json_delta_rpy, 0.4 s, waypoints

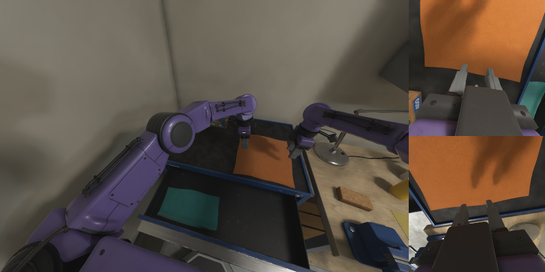R 613 -268 1026, -1 0 -100, 100 -2 -1, 40. L 616 -56 1029, -1 -22 -97, -100 2 0, 40. Base. Head 15 45. Camera 128 21 1525, 68 18 -71, 26 -97 0

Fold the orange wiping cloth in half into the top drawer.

{"right": {"position": {"x": -0.7, "y": -0.6, "z": -56.3}}, "left": {"position": {"x": -0.4, "y": -0.8, "z": -55.3}}, "head": {"pan": -0.1, "tilt": -0.1}}
